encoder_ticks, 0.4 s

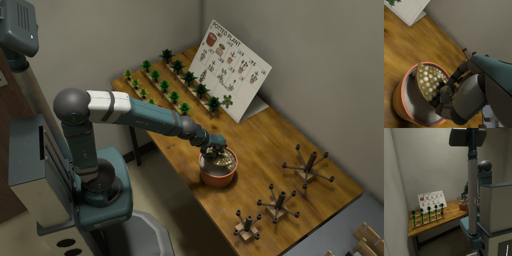R joints 2 -5 133 16 -10, 477 -6 901, -1 -10 -99, 100 10 -2, 7, tips 18 31 107, 19 61 109, 7 45 63. Torso joints 474. Base. Camera 180 -699 1976, 19 61 -77, 96 -30 0
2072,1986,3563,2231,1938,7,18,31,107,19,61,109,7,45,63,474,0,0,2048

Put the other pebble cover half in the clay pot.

2083,1984,3600,2196,1934,0,18,39,103,20,51,103,7,45,63,474,0,0,2048
